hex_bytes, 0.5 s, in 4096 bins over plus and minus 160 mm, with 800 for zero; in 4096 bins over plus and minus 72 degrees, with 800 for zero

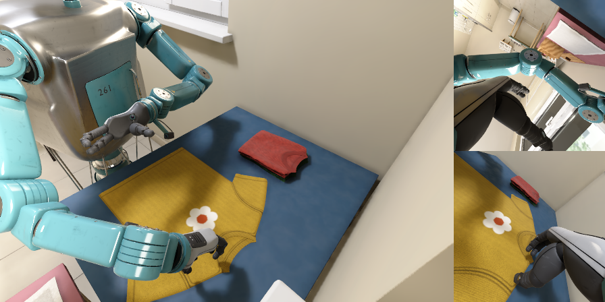R -43 545 244, 0 100 0, 80 0 60, 52, tips 15 13 124, 21 80 125, 4 80 125. L -210 305 380, 35 -29 -89, 92 -6 38, 96, tips 15 12 123, 21 -106 124, 4 -106 125. Base. Camera 598, 2 65 76, 100 -3 0

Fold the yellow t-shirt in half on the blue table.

800800800800800800751800800800800800800800800800E0D6FB57C6A3D97578000800800800800800800800800800800800800
